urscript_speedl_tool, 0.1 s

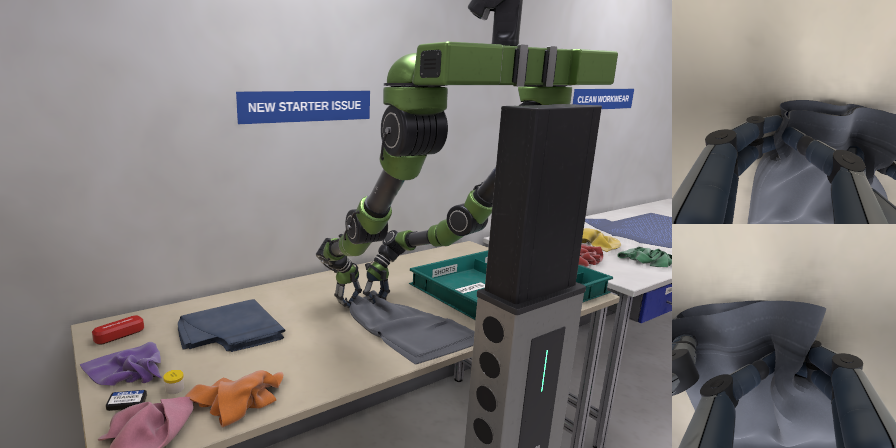R 151 799 1707, -6 100 -4, 86 7 51, 1, tips 0 -8 140, 12 9 143, -12 11 144. L 51 793 1677, 6 100 4, 86 -7 51, 0, tips 0 6 140, 12 -10 144, -12 -10 144. Base. Camera 815, 0 28 96, 100 0 0

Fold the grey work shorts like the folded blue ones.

speedl(in_tool([0.008, -0.007, -0.078, 0.03, 0.31, -0.02]), a=5) # right
rq_move(255) # right
set_thumb([0.000, 0.000, 0.000]) # right
set_index([0.000, 0.000, 0.000]) # right
set_middle([0.000, 0.000, 0.000]) # right
speedl(in_tool([0.007, 0.005, -0.069, -0.05, 0.27, 0.02]), a=5) # left
rq_move(255) # left
set_thumb([0.000, 0.000, 0.000]) # left
set_index([0.000, 0.000, 0.000]) # left
set_middle([0.000, 0.000, 0.000]) # left
set_base([0.000, 0.000, 0.00])
